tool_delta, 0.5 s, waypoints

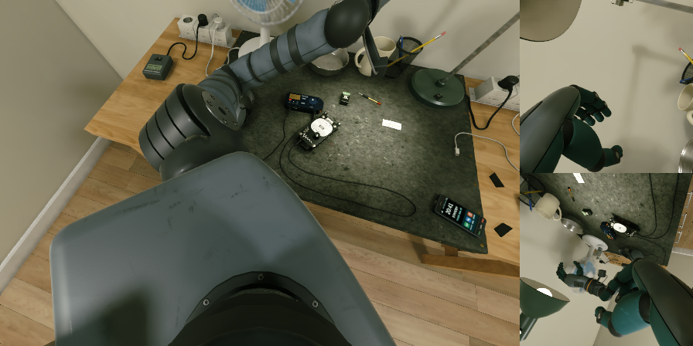R 373 151 103, -34 -44 83, -33 88 33, 2, tips 15 34 123, 16 58 124, 6 43 73, -10 40 65, -21 39 59. L 240 221 497, 12 56 82, -73 61 -32, 46, tips 15 -16 124, 21 -77 125, 4 -77 126, -12 -78 122, -27 -80 109. Camera 483, 0 93 36, 100 0 0

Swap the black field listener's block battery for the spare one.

R499521488516530569508t499495502i499506502m500500501r500500500l500500501 L610548546495518571501t500500500i500499500m500500500r500500500l500500500
